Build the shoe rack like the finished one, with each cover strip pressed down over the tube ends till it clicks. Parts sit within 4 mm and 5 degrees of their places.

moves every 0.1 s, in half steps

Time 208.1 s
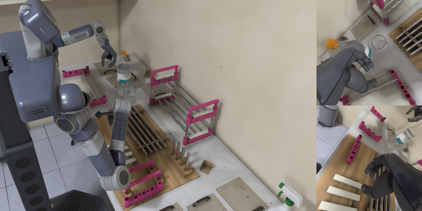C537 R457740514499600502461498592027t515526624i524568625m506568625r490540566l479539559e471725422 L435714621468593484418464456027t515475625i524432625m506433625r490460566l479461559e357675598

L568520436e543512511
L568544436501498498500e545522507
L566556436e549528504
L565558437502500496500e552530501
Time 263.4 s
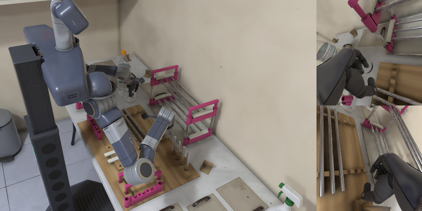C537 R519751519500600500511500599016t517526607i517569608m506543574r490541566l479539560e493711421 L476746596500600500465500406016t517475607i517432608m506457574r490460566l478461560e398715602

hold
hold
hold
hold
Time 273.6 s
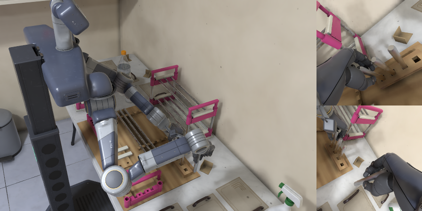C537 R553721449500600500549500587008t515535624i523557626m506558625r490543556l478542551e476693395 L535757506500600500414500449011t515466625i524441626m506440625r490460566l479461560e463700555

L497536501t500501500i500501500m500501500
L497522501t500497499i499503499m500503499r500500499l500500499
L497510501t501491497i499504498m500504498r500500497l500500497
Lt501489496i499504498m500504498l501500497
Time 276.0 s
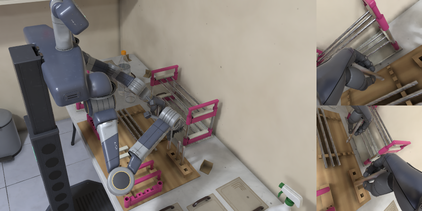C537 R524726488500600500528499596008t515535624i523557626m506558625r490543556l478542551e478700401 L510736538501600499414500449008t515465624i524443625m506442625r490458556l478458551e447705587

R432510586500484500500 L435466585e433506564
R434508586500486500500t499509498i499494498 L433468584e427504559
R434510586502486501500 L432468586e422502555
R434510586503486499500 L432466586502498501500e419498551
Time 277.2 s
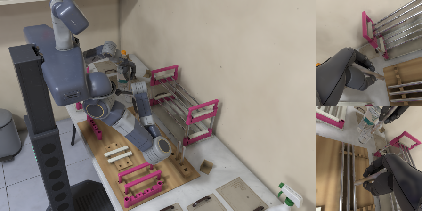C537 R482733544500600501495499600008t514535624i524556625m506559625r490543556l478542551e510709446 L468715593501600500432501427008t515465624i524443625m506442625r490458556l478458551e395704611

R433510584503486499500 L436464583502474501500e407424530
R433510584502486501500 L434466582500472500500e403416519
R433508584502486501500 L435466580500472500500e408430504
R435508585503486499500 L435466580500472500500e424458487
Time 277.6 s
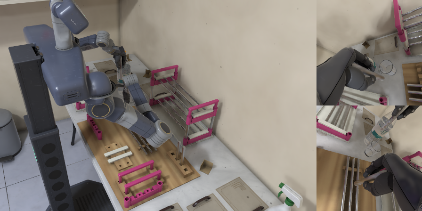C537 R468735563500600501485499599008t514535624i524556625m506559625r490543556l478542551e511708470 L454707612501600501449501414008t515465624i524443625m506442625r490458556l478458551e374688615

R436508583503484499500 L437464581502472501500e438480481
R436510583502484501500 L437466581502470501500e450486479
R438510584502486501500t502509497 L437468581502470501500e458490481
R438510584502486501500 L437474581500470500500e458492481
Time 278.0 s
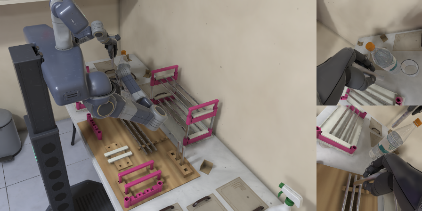C537 R454738582500600501474499597008t514535624i524556625m506558625r490543556l478542551e506704491 L440701630501600501469501405008t515465624i524443625m506442625r490458556l478458551e362685610

R436508583504486502500 L437498579500470500500e461502475
R436506583504486500500 L438522577502470501500e463514470
R437508584503486499500 L439538575502472501500e476534467
R437508584502484501500 L439544575502472501500
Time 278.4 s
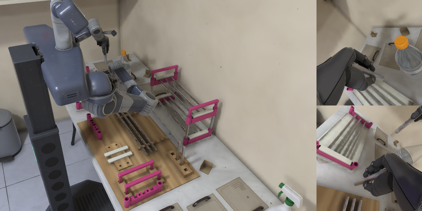C537 R441740598500600501465499594008t514535624i524556625m506558625r490543556l478542551e496698509 L428705646500600501488501401008t515465624i524443625m506442625r490458556l478458551e355688604

R438510582502486501500 L439548575502472501500
R445512576504488502500 L442548574503474499500
R459520556504490500500 L442548574503474499500e494518484
R476526533503494499500 L442546574502474501500e497510492
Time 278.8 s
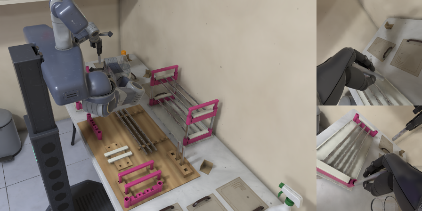C537 R429744614499600502456498590008t514535624i524556625m506558625r490543556l478542551e480693522 L415716663501600501508501400008t515465624i524443625m506442625r490458556l478458551e353693599

R493516515 L440544574504476502500e503508497
R501504503 L442544574504476502500e508508502
L442546574502476501500t502490497m499506498r500499500e512506508
R501498498502500501500 L441548576503478499500e517502512
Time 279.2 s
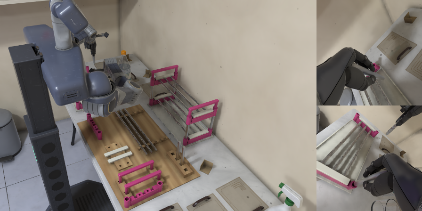C537 R428746616499600502455498589008t514535624i524556625m506558625r490543556l478542551e477693523 L400728682499600502528502404008t516466624i524443625m506442625r490457556l478458551e354695599

R499498497 L441546576503480499500e521502516
L443546577503480499500e525496522
L445546576502482501500e530494527
L449544569502484501500e533492528
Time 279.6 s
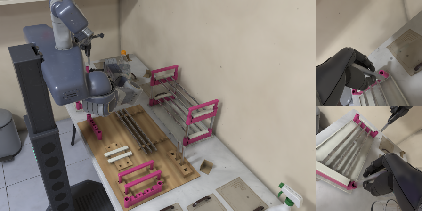C537 R428746616499600503455497589008t514535624i524556625m506558625r490543556l478542551e477693523 L387739699499600501542502409008t516466624i524443625m506443625r490457556l478458551e359694604

L464544550503490499500e529498522
L480538528503494499500
L493522510
hold
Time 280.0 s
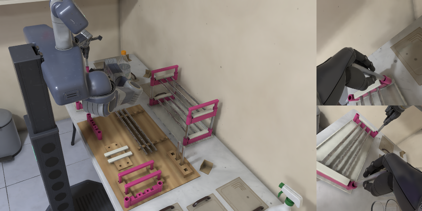C537 R428746616499600503455497589008t514535624i524556625m506558625r490543556l478542551e477693523 L383746705499600502545502411008t516466624i524443625m506443625r490457556l478458551e364694607

L501498498
L501498498502500501500
hold
hold
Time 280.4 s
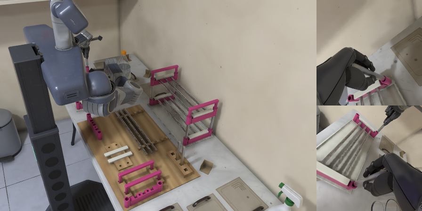C537 R428746616499600503455497589008t514535624i524556625m506558625r490543556l478542551e477693523 L383746705499600503545503411008t516466624i524443625m506443625r490457556l478458551e364694607

L500496496
hold
R500498496 Lt500490497m500504498
R501498494
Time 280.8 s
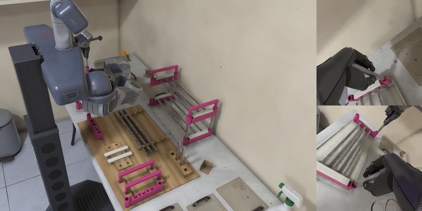C537 R428746616499600503455497589008t514535624i524556625m506558625r490543556l478542551e478693523 L383746705499600503545503411008t516466624i524443625m506443625r490457556l478458551e364694607

hold
hold
hold
R498502495503498499500 L497500497
R499504493 L497502497499500502500
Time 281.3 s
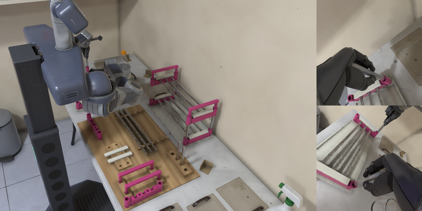C537 R428747616499600503455497589008t514535624i524556625m506558625r490543556l478542551e478694522 L383746705499600503545503411008t515465624i524443625m506442625r490457556l478458551e364695607

R499510493503500499500 L498508495
R498512495 L502510496
hold
L499500497
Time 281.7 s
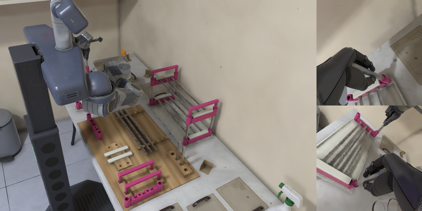C537 R428749615500600504455496589008t514535624i524556625m506558625r490543556l478542551e478695522 L383748705498600502545503411008t515465624i524443625m506442625r490457556l478458551e364695607

L499498497502500501500
hold
hold
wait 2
L500496496
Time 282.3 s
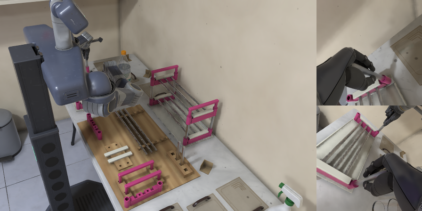C537 R428749615500600504455496589008t514535624i524556625m506558625r490543556l478542551e478695522 L383748705497600503545504411008t515465624i524443625m506442625r490457556l478458551e364695606

L501494494
L501496494
hold
hold
hold
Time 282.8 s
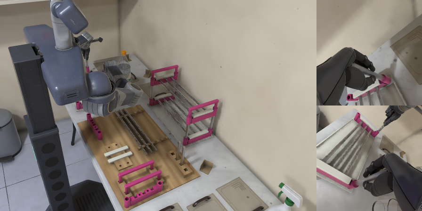C537 R428749615500600504455496589008t514535624i524556625m506558625r490543556l478542551e478695522 L383748705497600503545504411008t515465624i524443625m506442625r490457556l478458551e364696606

R499516497t501505499i499497499m500497499 L499512497t500494498i500503499m500503499
R499528497t500501500i500499500m500499500 L499526497t500499500i500501500m500501500
R500524496t500499500i500501500m500501500 L502524496t500501500i500499500m500499500
R501512498t500498500i500503500m500503500 L502512496t500502500i500497500m500497500
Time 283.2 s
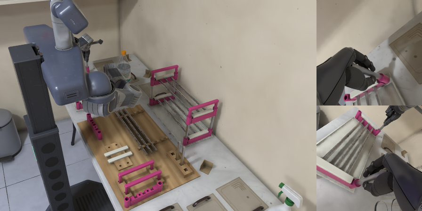C537 R428753615500600504455496589009t514533624i524557626m506559625r490543556l478542551e477697521 L383752705497600503545504411010t515467624i524442625m506442625r490457556l478458551e365697606

Rt500496500i500504500m500504500e497494505 Lt500503500i500496500m500496500
R500498496t500493500i500510500m500508500r500499502l500499501 L499498497t500507500i500491500m500492500r500501502l500501501
R500492496t500488500i500515500m500512500r500498504l500498504 L499492497t500512500i500487500m500487500r500503503l500502504
R499486497t501491500i500512500r500498507l501497504 L499484497r500503505l501503504
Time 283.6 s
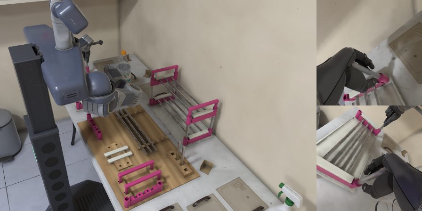C537 R428753615500600504455496589026t514526624i524567626m506567625r490542557l478541552e477696521 L383753705497600503545504411026t515474624i524433625m506433625r490458558l478459552e365697606

R499466497l501499505 L499464497t500506500r500501506l501501505
R499440497 L499440497m501498500r500500505e488474508
R500414496m501501500r500500502l500500503 L499412497r500501503l500500503e484462510
R501402494r500500502 L501396494r500500502e485458513
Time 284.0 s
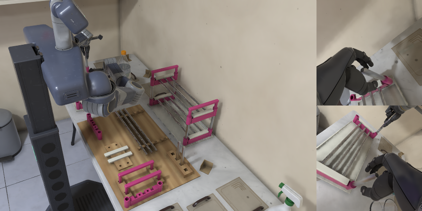C537 R428742615500600505455496589038t515521624i524573626m506573625r490541563l479539557e480692522 L383741705497600503545504411038t515480624i524427625m506427625r490460564l479460557e362693607

R508410488500504500500r500500502l500500502 L508402486500502500500r500500502l500500502e485464509
R516432479498506499500r500500502 L519418473498506499500
R536462459498512499500 L538436451498512499500
R554486439500520500500 L556448431500516500500
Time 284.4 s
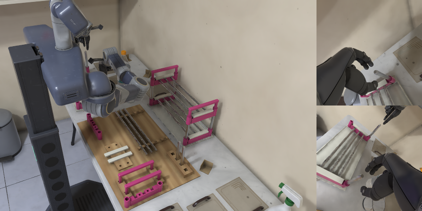C537 R432727611500600504460496591038t515521624i524573626m507574625r490541565l478539559e487688521 L387723699498600503541503409038t515480624i524427625m507427625r490460566l478461559e358687607

R568500423499526502500e568524443 L565454420500520500500e482502483
R573502417499526502500e565524435 L567456416498522499500e483498485
R574506415498526499500e558526432 L565458415498524499500e489498491
R573506417498528499500e550528428 L566460418498524499500e493498497
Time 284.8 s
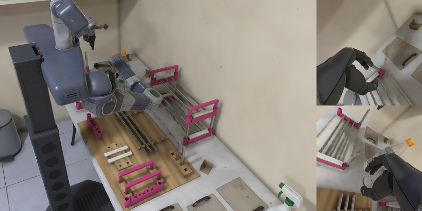C537 R446727596500600504476496597038t515521624i524573626m507574625r490541566l478539559e502694506 L400714684498600503528504404038t515480624i524427625m507427625r490460566l478461559e354688603

R572506419498528499500e543528425 L565460420498526499500e497494501
R573506417497528501500e538528423 L568458419498528499500e502492505
R574506415497528501500e531526418 L568456419498528499500e507490510
R576506416498526499500e526526415 L568456419498530499500e510486516
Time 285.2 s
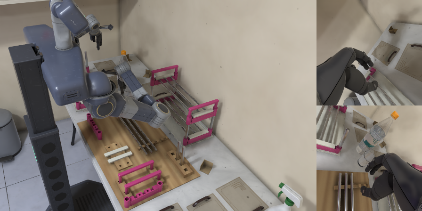C537 R464728576501600503500497600038t515521624i524573626m507574625r490541566l478539559e510700488 L416704665499600503506503400038t515480624i524427625m507427625r490460566l478461559e354686604

R575504418498526499500e518524412 L568456419498530499500e515484520
R573506417497528501500e512522411 L566458418498530499500e520482523
R575506418497528501500e505520408 L566460418498532499500e527480528
R576506416498526499500e499518405 L567466416498532499500e533482528
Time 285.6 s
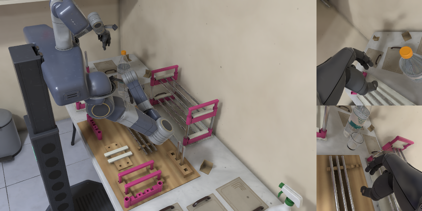C537 R480729559501600503520497598038t515521624i524573626m507574625r490541566l478539559e513706468 L431696647500600503483503401038t515480624i524427625m507427625r490460566l478461559e358682609

R576504416498526499500e493514404 L570478415498532499500e535482529
R574506415497528501500e485512407 L570492413498534499500e530468527
R575506418497528501500e478510409 L570508415498534499500e530474525
R575504418498526499500e471506410 L570518415498532499500e544492524
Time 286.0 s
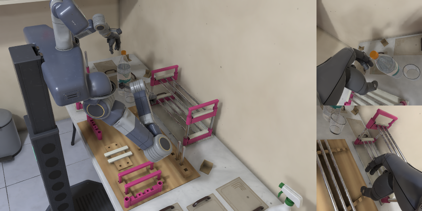C537 R497730541501600502540498592038t515521624i524573626m507574625r490541566l478539559e510709446 L446694629500600502459502409038t515480624i524427625m507427625r490460566l478461559e365677615

R575504418498526499500e467504414 L570524415498532499500e556504526
R573504417498528499500e462502419 L570526415498532499500e563506525
R573504417497528501500e460498424 L570526415498530499500e572506524
R575504418499528502500e457496432 L568524414500530500500e580504521
